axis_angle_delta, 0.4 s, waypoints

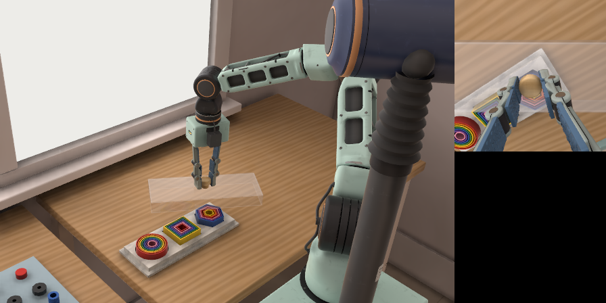R 515 -87 115, 0 -1 -100, -31 -95 1, 28. Base. Camera -376 784 970, 58 -62 -52, -70 -71 7

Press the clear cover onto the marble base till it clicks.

position: -3.5 9.4 -0.1; rotation: 0.00 0.01 1.00 28.1; gripper: 1.8
